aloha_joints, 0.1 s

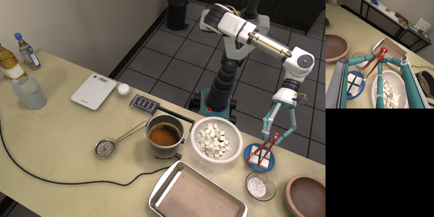R joints 133 2 -110 72 -103 77 -6, 746 80 258, 78 -19 -59, -24 -97 0, 13, tips 0 -29 199, 5 3 198, -4 3 199. Torso joints 279. Base. Camera 1233 -253 1040, -57 -9 -82, -20 98 3
[2.322, 0.027, -1.922, 1.251, -1.790, 1.341, -0.105, 0.08, 0.000, -0.029, 0.199, 0.005, 0.003, 0.198, -0.004, 0.003, 0.199, 0.279, 0.000, 0.000, 0.000]

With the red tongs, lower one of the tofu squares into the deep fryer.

[2.307, 0.046, -1.923, 1.286, -1.807, 1.305, -0.104, 0.06, 0.000, -0.019, 0.196, -0.006, -0.004, 0.193, 0.008, -0.005, 0.193, 0.279, 0.000, 0.000, 0.000]
